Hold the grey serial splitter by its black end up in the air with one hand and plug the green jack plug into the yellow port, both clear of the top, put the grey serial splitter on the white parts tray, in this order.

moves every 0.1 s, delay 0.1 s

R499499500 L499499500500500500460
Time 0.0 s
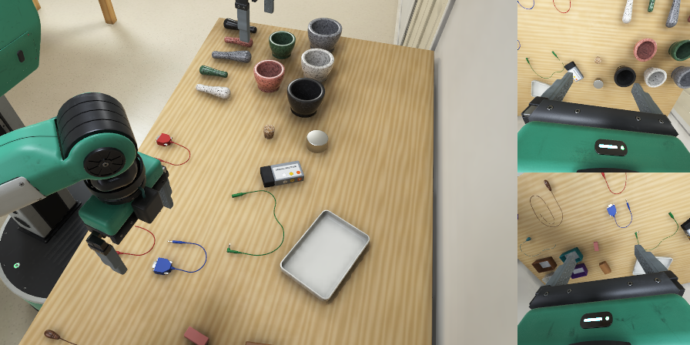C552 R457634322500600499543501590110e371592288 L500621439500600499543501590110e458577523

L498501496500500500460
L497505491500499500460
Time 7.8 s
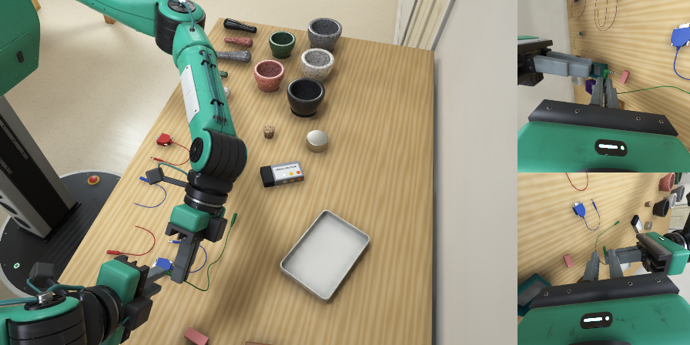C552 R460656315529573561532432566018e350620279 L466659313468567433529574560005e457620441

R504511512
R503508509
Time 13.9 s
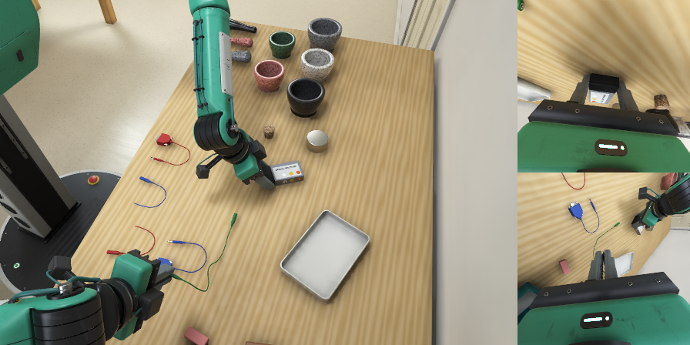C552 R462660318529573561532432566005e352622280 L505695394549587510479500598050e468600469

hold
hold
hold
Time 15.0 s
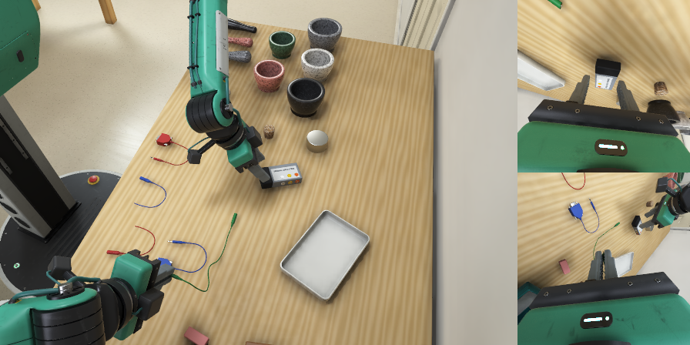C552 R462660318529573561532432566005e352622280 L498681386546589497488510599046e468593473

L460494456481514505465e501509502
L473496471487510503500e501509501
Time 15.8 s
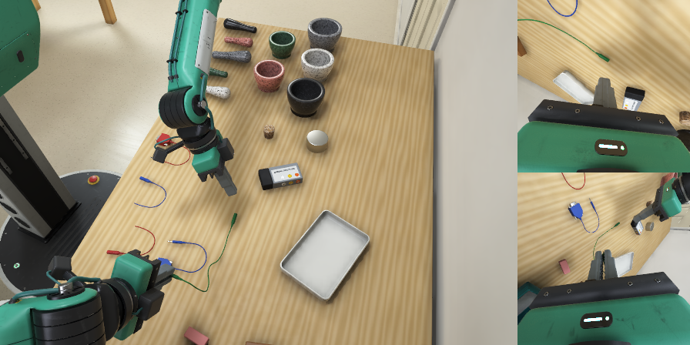C552 R462660318529573561532432566005e352622280 L485679371538588472502530595000e468595474

L510499513505496499540
L521501523510492498540
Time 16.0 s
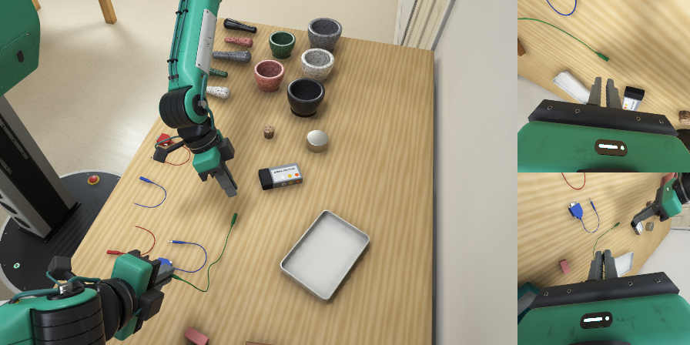C552 R462660318529573561532432566005e352622280 L487679373539588474501528596032e468595474

L529503533514488496534e498493490
L533507537516487495500
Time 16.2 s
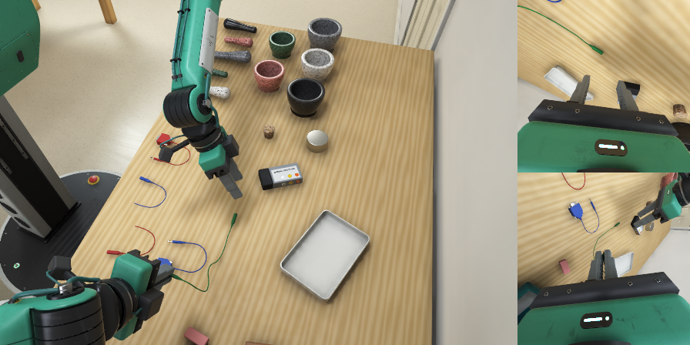C552 R462660318529573561532432566005e352622280 L490680376541589481497523597061e468594474

L531510535515488495500
L523510527512490496500
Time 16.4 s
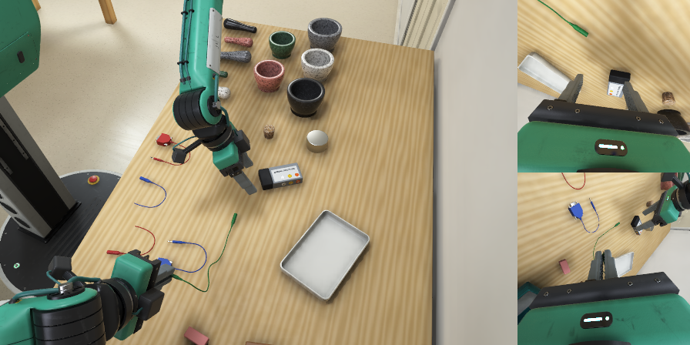C552 R462660318529573561532432566005e352622280 L499682386546589498486509599074e468593471

L514507518508494497500
L506502509503497498500
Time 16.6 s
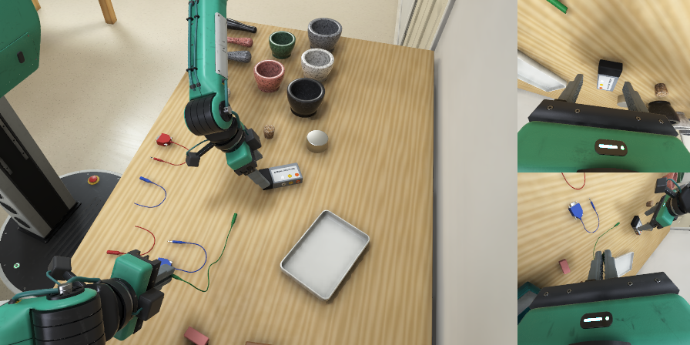C552 R462660318529573561532432566005e352622280 L503684391548587508480502598074e467594470

L502500504501499499500
hold
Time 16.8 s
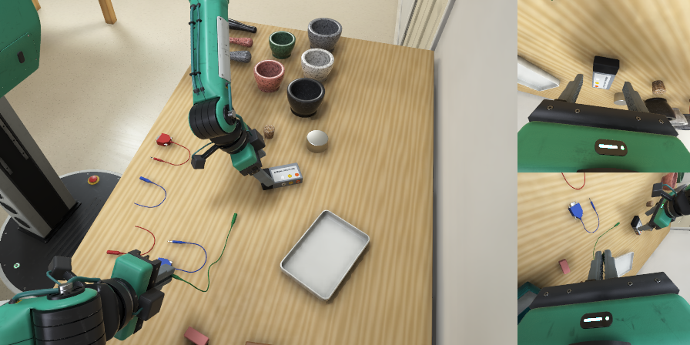C552 R462660318529573561532432566005e352622280 L504685392549587510479500598074e467594470

L499499501
L499500501500500500494
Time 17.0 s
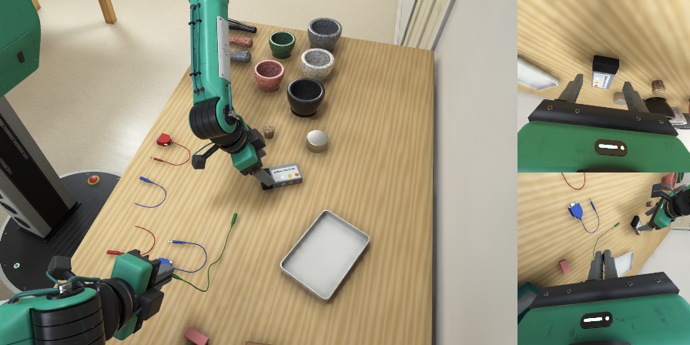C552 R462660318529573561532432566005e352622280 L505685392549587511479500598074e467594469

L499504501
L499510501
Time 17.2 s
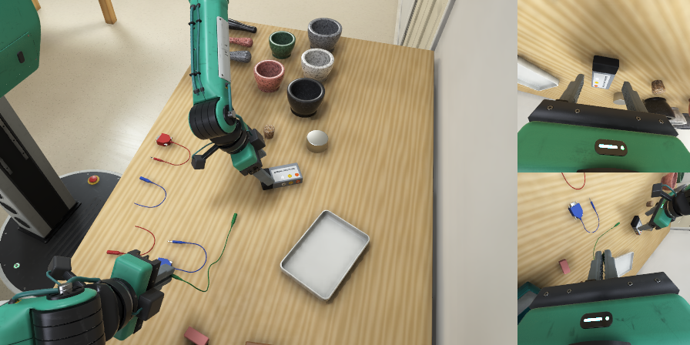C552 R462660318529573561532432566005e352622280 L505685392549587511479500598068e467595469

L499517501e500511494
L499522501e499512492
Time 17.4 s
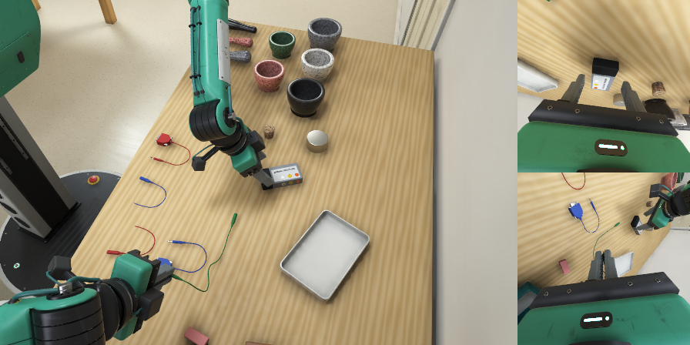C552 R462660318529573561532432566005e352622280 L504688392549587511479500598068e468597468

L499521501
L499515501
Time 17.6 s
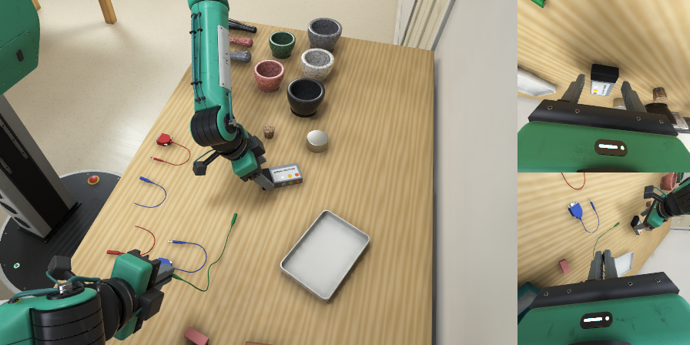C552 R462660318529574561532432566005e352623280 L504693392549587511479500598068e467600467

L500505501
hold
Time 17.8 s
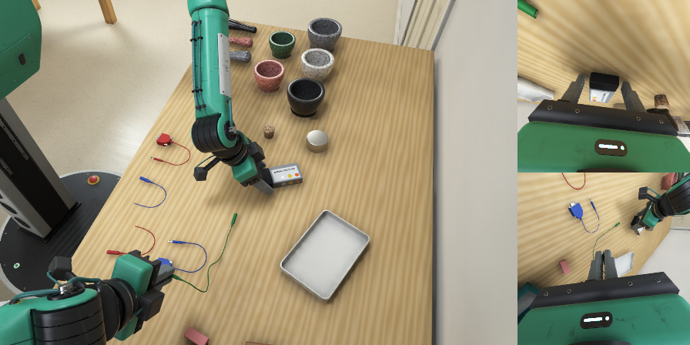C552 R462660318529573561532432566005e352623280 L504695392549587511479500598068e467600467

hold
L500499501499500500460
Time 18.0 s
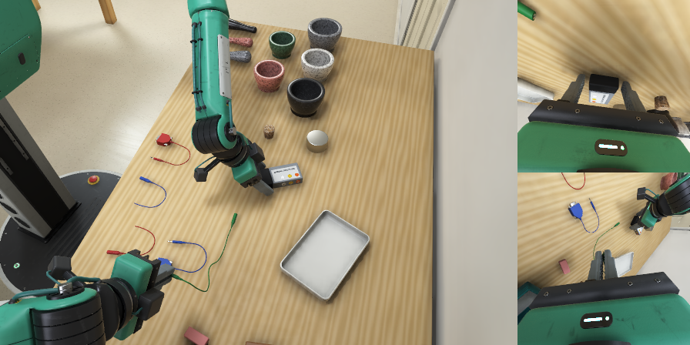C552 R462660318529573561532432566005e352623280 L504696392549587511479500598068e467601467

L500499501499500500460
L499499501500500500460
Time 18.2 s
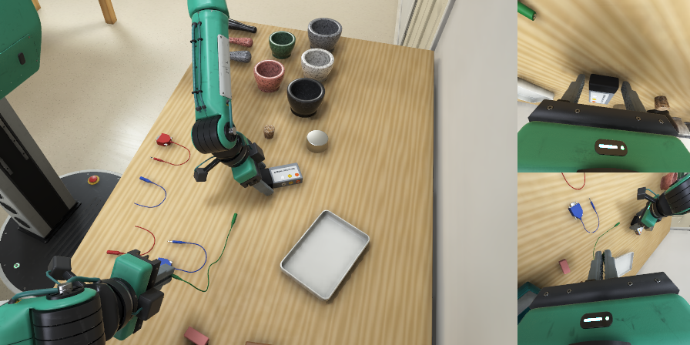C552 R462660318529573561532432566005e352623280 L504695392549587510479500598056e467601467

L499499501500500500460
L499499501500500500490
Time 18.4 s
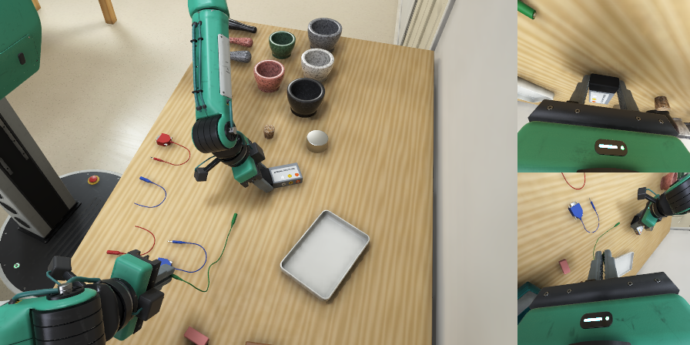C552 R462660318529573561532432566005e352623280 L504695392549587511479500598050e467601467

L500499501500500500490
L500499501500500500490
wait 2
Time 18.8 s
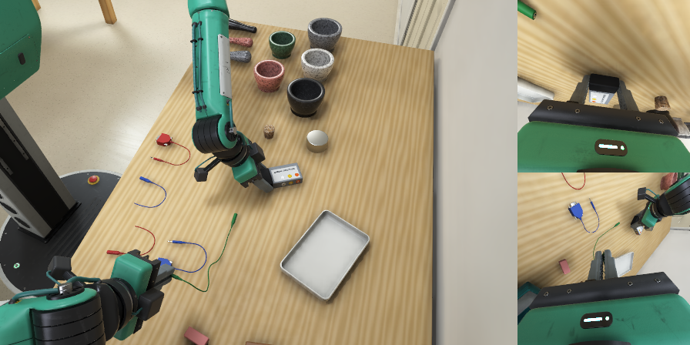C552 R462660318529573561532432566005e352623280 L505695392549587511479500598050e467601467

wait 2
L499492501
L498484501
L495471497498501500500
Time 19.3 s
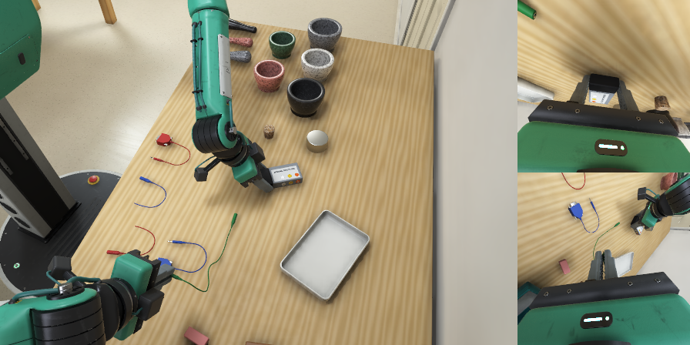C552 R462660318529573561532432566005e352623280 L504694392549587510479500598050e467599468

L490463491496503501500e500482508
L478468477490508504500e500486507
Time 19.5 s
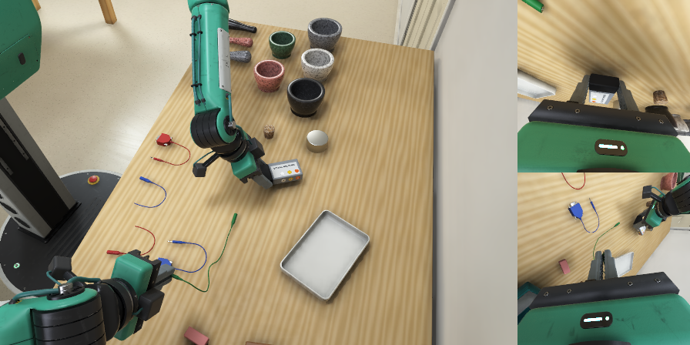C552 R462660318529573561532432566005e352623280 L503687391549587508480502598050e468595470

L466481464485513506500e500495506
L460491458482515506500e501505505
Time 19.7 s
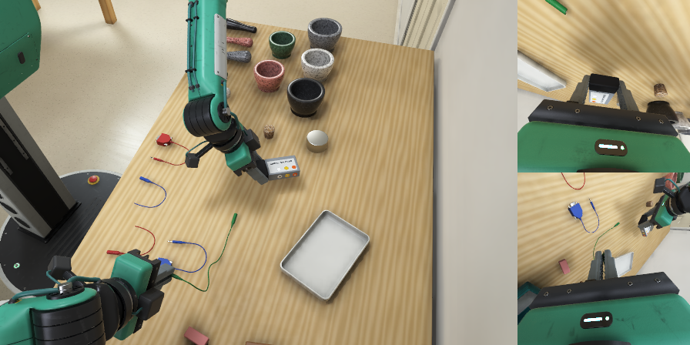C552 R462660318529573561532432566005e352623280 L500682387547588501484507598050e468593471

L460492456481515505500e502511504
L460493457480514504500e502514503
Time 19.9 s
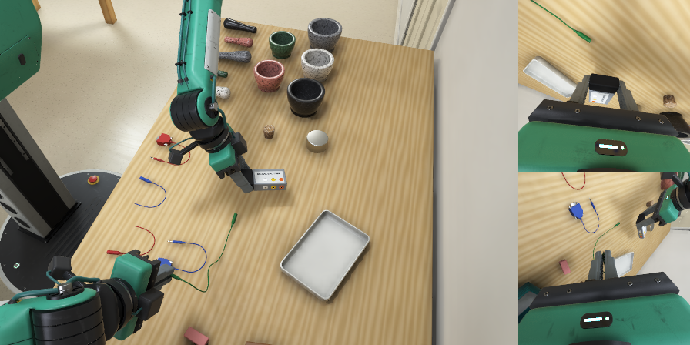C552 R462660318529573561532432566005e352623280 L492680378542590486494519598050e468594472

L460494458480514503500e501515499
L460494458480514502500e501520499
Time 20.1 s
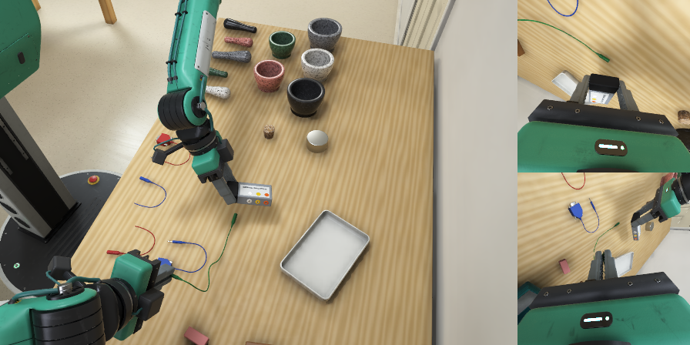C552 R462660318529573561532432566005e352623280 L481679366536587465505535593050e468597473

L460492457480514501500e501524496
Re503498501 L459491457479514501500e500527494
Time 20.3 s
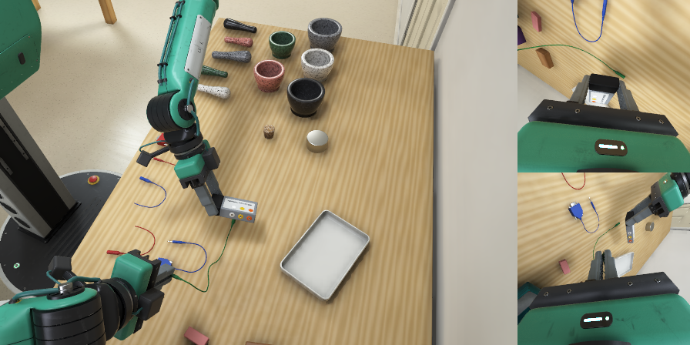C552 R462660318529573561532432566005e352622280 L473677357530581450514548587050e468602472

L459491457478514500500e498533491
L462491459480512499500e497536490
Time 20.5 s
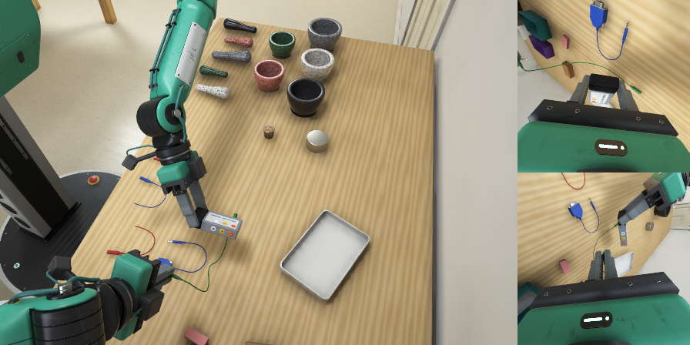C552 R462660318529573561532432566005e352622280 L464675348524573436522560577050e468608470

L466490462483509498500e495533485
L476491472490505499500
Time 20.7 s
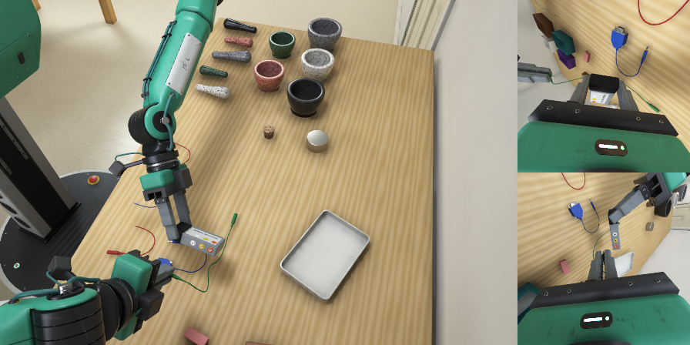C552 R462660318529573561532432566005e352622280 L459674342520566427527568568050e468611469

L486493482
L494496492498501500500
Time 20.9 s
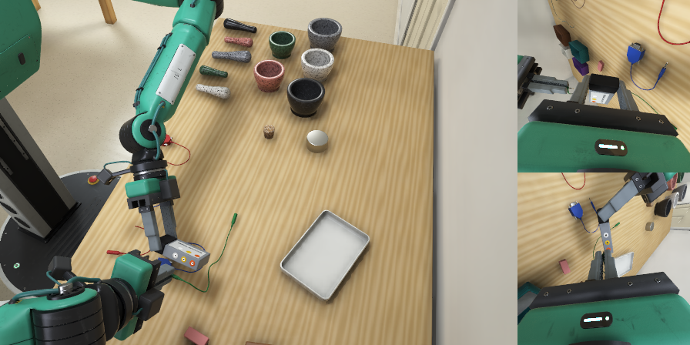C552 R462660318529573561532432566005e352622280 L453672334517559421530573561050e466616464

hold
L500499502
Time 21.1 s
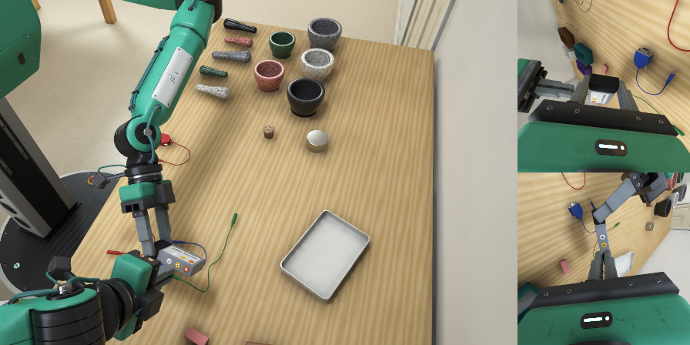C552 R462660318529573561532432566005e352622280 L452672332517558421531574560050e466617464

hold
R499499502
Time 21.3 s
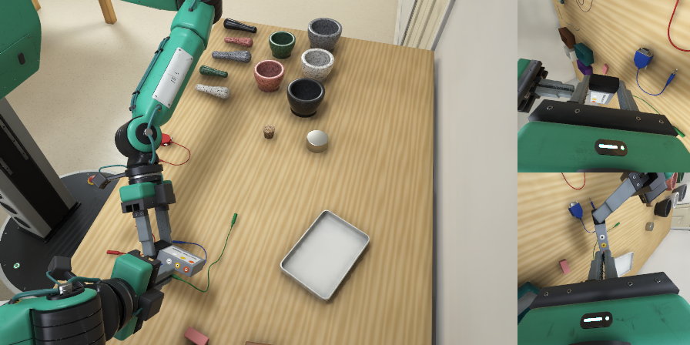C552 R462660318529573561532432566005e352622280 L452672333516558420531574560050e466617464

R500503505
R500506509501500500500
